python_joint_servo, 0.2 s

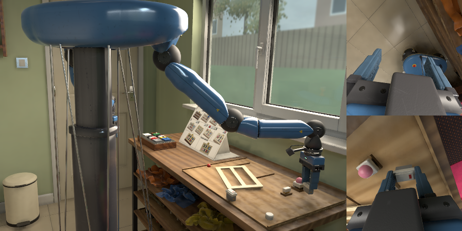R joints 79 42 51 0 -92 -16, 195 -798 78, 0 -2 -100, -89 -45 1, 44. L joints 16 20 87 0 -108 -16, 535 349 77, 0 0 -100, 0 -100 0, 94. Torso joints 681. Base. Camera -1010 -646 548, 92 34 -18, 35 -94 2
right.servo_j([1.375, 0.736, 0.890, -0.004, -1.610, -0.271])
right.gripper.move(0.044)
left.servo_j([0.287, 0.355, 1.526, 0.000, -1.882, -0.287])
left.gripper.move(0.094)
torso.move(0.681)
base.move(0.000, 0.000, 0.000)

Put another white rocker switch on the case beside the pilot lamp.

right.servo_j([1.343, 0.661, 1.125, -0.006, -1.762, -0.300])
right.gripper.move(0.034)
left.servo_j([0.287, 0.356, 1.524, 0.000, -1.881, -0.287])
